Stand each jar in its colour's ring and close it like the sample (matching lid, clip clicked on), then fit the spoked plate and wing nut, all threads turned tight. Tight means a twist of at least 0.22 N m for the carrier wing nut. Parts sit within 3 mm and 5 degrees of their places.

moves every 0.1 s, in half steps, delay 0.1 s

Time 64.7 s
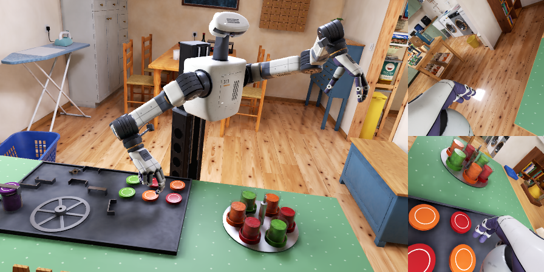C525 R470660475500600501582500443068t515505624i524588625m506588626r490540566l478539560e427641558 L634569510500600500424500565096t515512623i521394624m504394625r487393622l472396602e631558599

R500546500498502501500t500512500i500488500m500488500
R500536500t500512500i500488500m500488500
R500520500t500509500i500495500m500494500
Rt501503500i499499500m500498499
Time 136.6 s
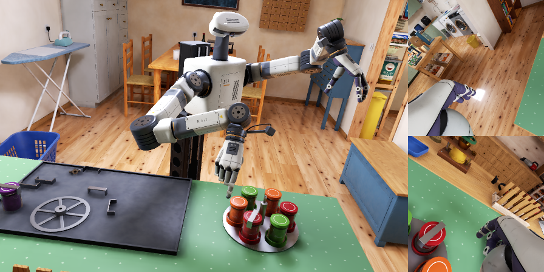C525 R535633449501600499476499403053t515500624i515593625m506543574r490541565l479539560e461609487 L634569510500600500424500565096t515512623i521394624m504394625r487393622l472396602e632558599

R421494529500486491500e384324578
R425498523500486489500e410334593
R413502515500488485500e424350615
R393512511500488480500e433368635
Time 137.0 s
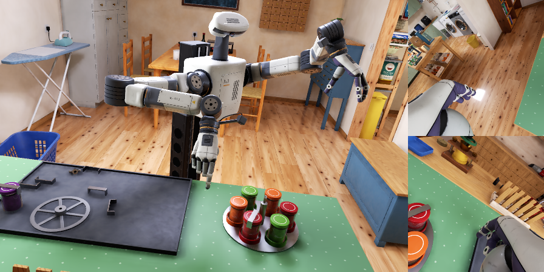C525 R516631456508600498489499401053t515500624i515593625m506543574r491541566l479539560e433569508 L634569510500600500424500565096t515512623i521394624m504394625r487393622l472396602e632558599

R380518505501490478500e445400636
R376522503499490474500e457442624
R381526498499490474500e465466608
R387526498500490476500
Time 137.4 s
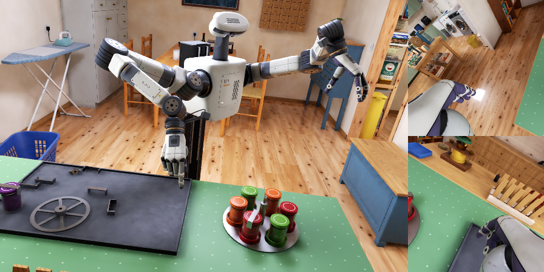C525 R496635457522598500495501400053t515500624i515593625m506543574r491541566l479539560e425556528 L634569510500600500424500565096t515512623i521394624m504394625r487393622l472396602e632558599

R398522497499490478500e499466551
R412516493496494482500e484506542
R425512494498494486500e458562549
R429514497501494487500e450596555
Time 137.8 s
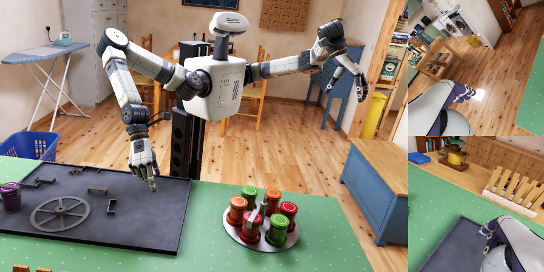C525 R473639456538593501501500400053t515500624i515593625m506543574r491541566l479539560e419556544 L635570510500600500424500565096t515512623i521394624m504394625r487393622l472396602e632558599

R415520496501492482500e452618559
R398524497502490479500e461634555
R387526498500488476500e474636545
R387528498500488476500e489620520 Le499498498
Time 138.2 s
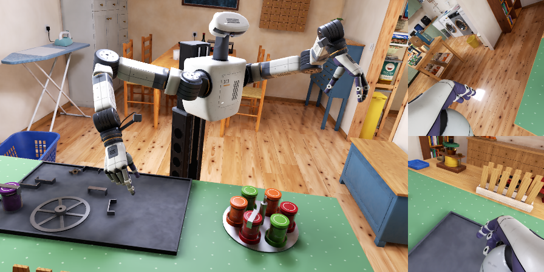C525 R457643455548588504506501400053t515500624i515593625m506543574r491541566l479539560e411575553 L634569510500600500424500565096t515512623i521394624m504394625r487393622l472396602e632558599

R394542497501488478500
R406556496503490481500
R435564496501494488500
R466562498500498496500
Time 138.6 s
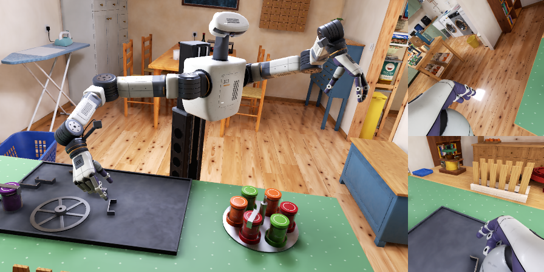C525 R436651455562578509514500401053t515500624i515593625m506543574r491541566l479539560e411598553 L634569510500600500424500565096t515512623i521394624m504394625r487393622l472396602e632558599

R487542501
R496518502500500500500
hold
hold
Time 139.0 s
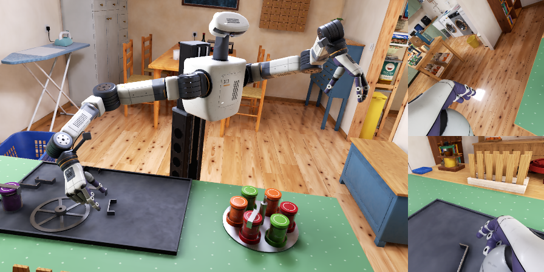C525 R432660454564576510515500401053t515500624i515593625m506543574r491541566l479539560e412605551 L634569510500600500424500565096t515512623i521394624m504394625r487393622l472396602e632558599

R517518503501498502500
R534536507
R540542506
R533536505
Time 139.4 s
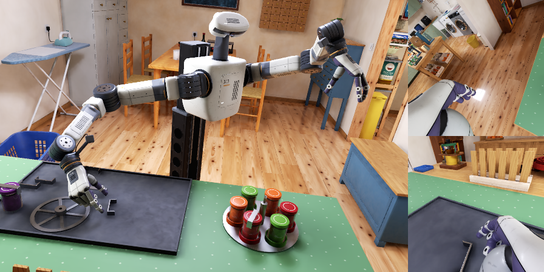C525 R435663455563577511516500401053t515500624i515593625m506543574r491541566l479539560e412606551 L634569510500600500424500565096t515512623i521394624m504394625r487393622l472396602e632558599

R520522504
hold
Rt500501500
R500504500t500505500i500494500
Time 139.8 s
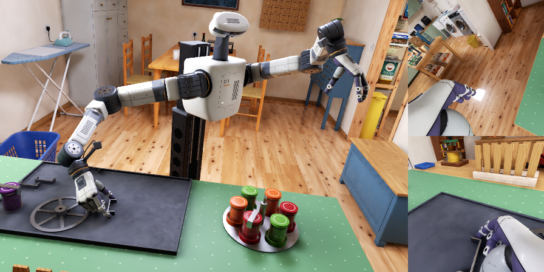C525 R439668456563577510516500401053t515500625i515593625m506543574r491541566l479539560e413608552 L634569510500600500424500565096t515512623i521394624m504394625r487393622l472396602e632558599

Rt500512500i500488500
Ri500488500
Rt499512500i500489500
Ri500490500m500500499r500500499l500500499
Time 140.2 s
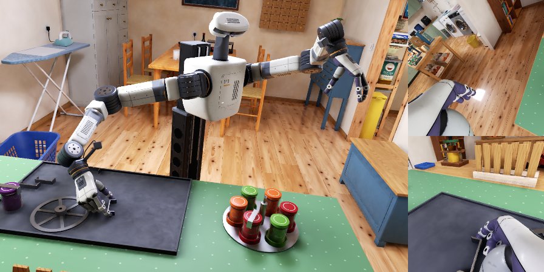C525 R440668456563577510516500401042t516508625i515586625m506543574r491541566l479539560e413608551 L634569510500600500424500565096t515512623i521394624m504394625r487393622l472396602e632558599

Rt500519498i501480498m500500497r500500497l500500497
Rt500529496i502471496
Rm500500497r499500497l501500497
Rt500530495i502469495m500500497r499500497l501501497
Rt501530495m500500497r500500497
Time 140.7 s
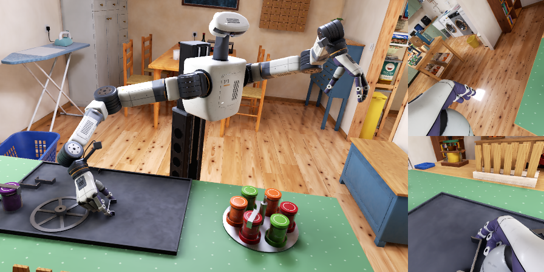C525 R440668456563577510516500401039t516510625i516584625m506543571r490540563l479539557e413608552 L634569510500600500424500565096t515512623i521394624m504394625r487393622l472396602e632558599

Rm500500497r500500497l500500498
Rm500500497r500501497l500500498
R512496503500498504500
R537482503499494512500i503469494m500500497r500501498l500501498
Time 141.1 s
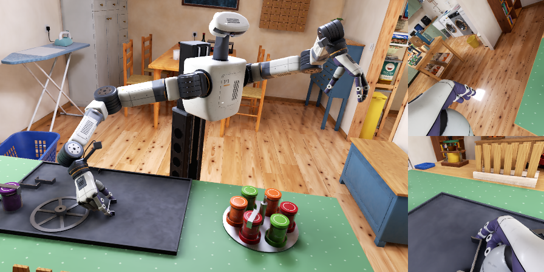C525 R440668456563577510516500401039t516510625i515584625m506544567r490541559l479540553e413608552 L634569510500600500424500565096t515512623i521394624m504394625r487393622l472396602e632558599

R568468505496490521500
R595460506495486528500
R612462509493482534500m500501498r500501499l500501499
R616464510491482535500
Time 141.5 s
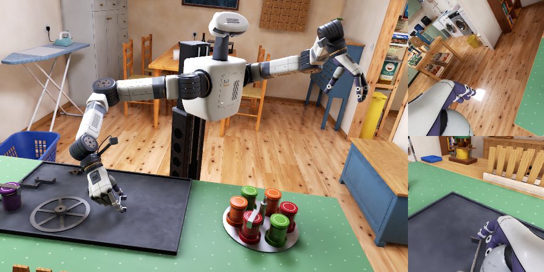C525 R454662457549586512524501403039t516510625i516584625m506544564r490542557l478541552e411593550 L634569510500600500424500565096t515512623i521394624m504394625r487393622l472396602e632558599

R616466510489482534500
R617466511489480534500e528390431
R618468513491480533500e535408427
R618470515488480532500 L500500500
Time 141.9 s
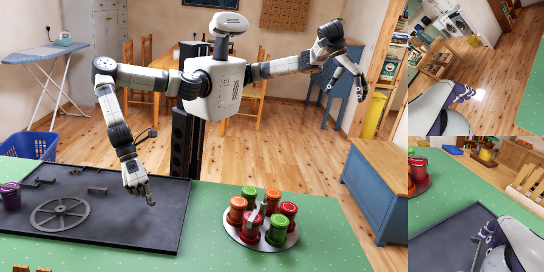C525 R477655460524597510537501407040t516510625i516584625m506545563r490542556l478541551e416570537 L634569510500600500424500565096t515512623i521394624m504394625r487393622l472396602e631558599

R618472513485482531500
R614470510483482532500
R612468509483484530500
R612468509483484530500
